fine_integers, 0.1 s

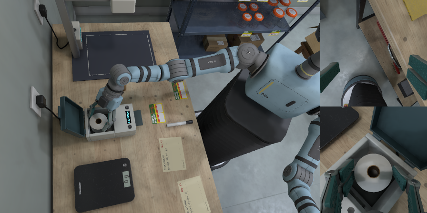R 567 -557 976, 58 -3 -82, -5 -100 0, 75. L 565 206 955, 30 -15 -94, 27 -93 24, 120. Camera 755 -302 1800, -43 -10 -90, -54 82 17
56703,-55725,97576,29772,-658,9481,7463,56478,20605,95521,28758,4516,4159,12000

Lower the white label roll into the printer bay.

56726,-55742,97944,29788,-646,9462,7519,56498,20594,95510,28757,4516,4159,12000
